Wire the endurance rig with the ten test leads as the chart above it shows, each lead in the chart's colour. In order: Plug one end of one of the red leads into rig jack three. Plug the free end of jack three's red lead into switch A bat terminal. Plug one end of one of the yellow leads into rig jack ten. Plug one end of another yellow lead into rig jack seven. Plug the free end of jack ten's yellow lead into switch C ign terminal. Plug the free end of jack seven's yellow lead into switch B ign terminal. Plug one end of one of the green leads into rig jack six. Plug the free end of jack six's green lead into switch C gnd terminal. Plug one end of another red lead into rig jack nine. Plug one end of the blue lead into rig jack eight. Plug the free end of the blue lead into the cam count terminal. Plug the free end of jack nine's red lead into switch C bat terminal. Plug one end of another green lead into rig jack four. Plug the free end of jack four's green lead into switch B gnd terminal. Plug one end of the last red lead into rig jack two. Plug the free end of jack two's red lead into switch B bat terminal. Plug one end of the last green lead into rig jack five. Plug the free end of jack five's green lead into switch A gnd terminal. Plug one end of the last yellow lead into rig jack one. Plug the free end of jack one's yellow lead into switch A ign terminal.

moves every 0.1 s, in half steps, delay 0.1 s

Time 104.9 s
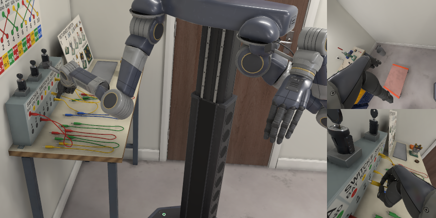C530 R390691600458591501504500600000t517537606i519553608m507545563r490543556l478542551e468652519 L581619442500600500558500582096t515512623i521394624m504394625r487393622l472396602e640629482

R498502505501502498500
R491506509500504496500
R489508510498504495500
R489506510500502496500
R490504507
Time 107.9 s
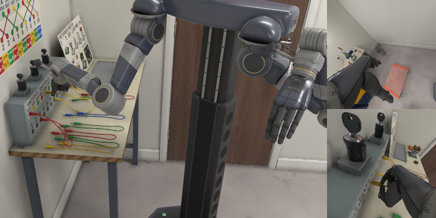C530 R384689601462592503507500600000t515539606i519554609m507545563r490543556l478542551e460649520 L582619443500600500558500582096t515512623i521394624m504394625r487393622l472396602e640629482

hold
R496498498
hold
hold
R495500498
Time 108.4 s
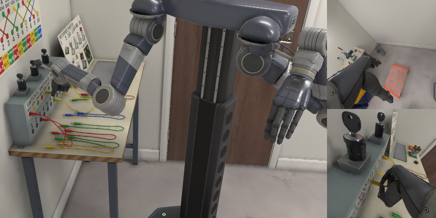C530 R384689600462592502507500600000t515539606i519554609m507545563r490543556l478542551e460649520 L582619442500600500558500582096t515512623i521394624m504394625r487393622l472396602e640629482

R493500497
R488500497
R482500496
R476498495
R471498496
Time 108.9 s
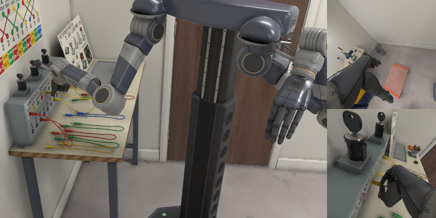C530 R384689600462593503507500600000t515539606i519554609m507545563r490543556l478542551e459648520 L582620442500600500558500582096t515512623i521394624m504394625r487393622l472396602e640629482

R473500496
R482500496
R494498495
R504498495
R506500496
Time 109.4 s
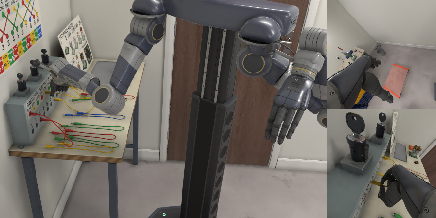C530 R383689600461592502507500600000t516539606i519554610m507545563r490543556l478542551e460649520 L582619443500600500558500582096t515512623i521394624m504394625r487393622l472396602e640629482

hold
R503498499
hold
hold
Rt502507496i502492493m500500502r500499502l500499501
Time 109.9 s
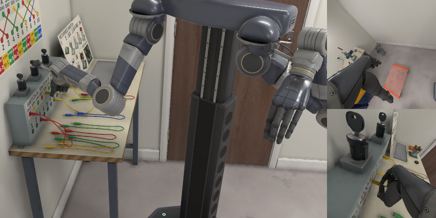C530 R383689600462592502506500600000t517539606i519554610m507545563r490543556l478542551e460649520 L581619442500600500558500582096t515512623i521394624m504394625r487393622l472396602e640629482

Rt501499499i500500497m500500504r500499503l501498505
Rt501494500i499506498m500498508r500498508
Rt501493501i500507499m500499509r500498507l501499506
Ri499506499
Ri500502500r500500502l500499502
Rr500500502l500500501
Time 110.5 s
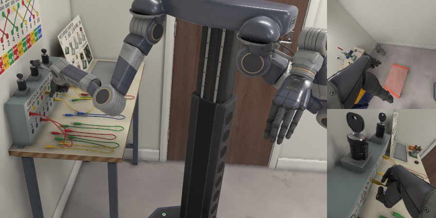C530 R384689599462592502506500600006t518532606i518562607m507543573r490540565l479539558e460649520 L582619442500600500558500582096t515512623i521394624m504394625r487393622l472396602e640629482

R503500503l500500501
R508498502
R515492500
R522482501
R524474500
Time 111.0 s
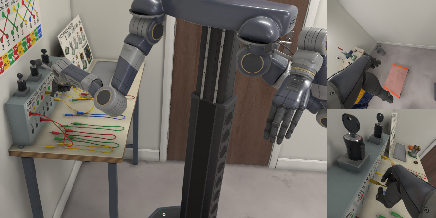C530 R386687600461592502506500600006t518532606i518562608m507544574r490540566l479539560e462649519 L581619442500600500558500582096t515512623i521394624m504394625r487393622l472396602e640629482

R517482501
hold
hold
hold
hold
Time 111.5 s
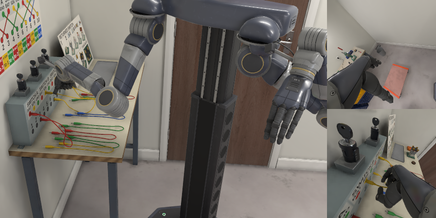C530 R388685599462592502506500600006t518532606i518562608m507544574r490540566l479539560e463649518 L581619442500600500558500582096t515512623i521394624m504394625r487393622l472396602e640629482

R516492514t500504500i500496500
R531488529500498500500t500505500i500495500
R531496558499492497500e486512522
R524508586500488496500i501495500e468518545
R519516599502488496500i501495500e464522560
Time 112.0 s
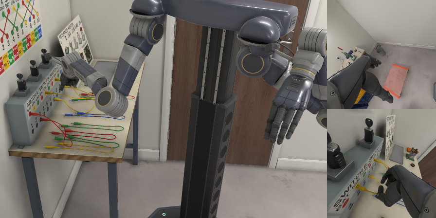C530 R394684611463593500501500600000t518537606i519557608m507544574r490540566l479539560e460652523 L582620442500600500558500582096t515512623i521394624m504394625r487393622l472396602e640629482

R516518600501488498500t500501500i501495500
R517518598499486497500t500502500i500496500
R516520595501486498500t500503500i500498500
R516536586501488498500t500504500
R513556572502488496500t500505500
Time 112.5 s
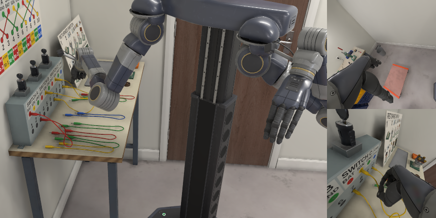C530 R398691637466594496489500599000t518539607i519552608m507544574r490540566l479539560e451657543 L581619442500600500558500582096t515512623i521394624m504394625r487393622l472396602e640629482

R508576550502486496500t500501499i500498499r500500499
R505588528501486498500t500502498i500496498m500500498r500500497l500500498
R502584514501488498500m500500497l501500497
R500570504501488498500m500500497r500500497
R500548500501488498500m500500497r500500497l500501498
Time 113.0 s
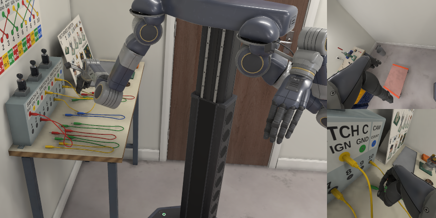C530 R400712644470595492476500597000t517540606i519551608m507544571r490540563l479539557e455661553 L581619442500600500558500582096t515512623i521394624m504394625r487393622l472396602e640629482

R500528500502488496500r500501498
R500514500t501506497i501494496l500501499
R500504500500498500500t501510494i502490493m500500498r500501498l500501498
Rt501511493i502490493m500500497r500500497
Rr500500497l500501498
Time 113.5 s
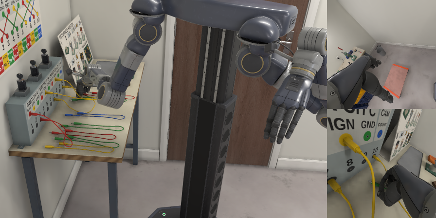C530 R400716644472596491471500596000t517540606i520550607m507544567r490541560l478541554e457662554 L581619442500600500558500582096t515512623i521394624m504394625r487393622l472396602e640629482

Rt502511494m500500497r500501497l500501498
R501502503r500500498
R502510505t501506496i501495496m500500501r500500501l501499501
R502518510500498500500t500497500i499505499m499500506r500500504l501498503
R502522510t500492501i498512501m499500509r500499504l501498506
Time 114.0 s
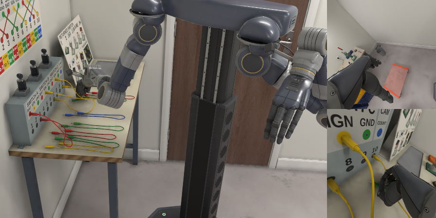C530 R400718645472596491470500595000t518540606i521551607m507544567r490541559l479540554e457662556 L581619442500600500558500582096t515512623i521394624m504394625r487393622l472396602e640629482

R502524505t500491502i497511501r500499507l500499504
R499520502t500494501l500500503
R500516500i499504500m500500501r500500502l500500502
R500510500t500499499r499500501
hold
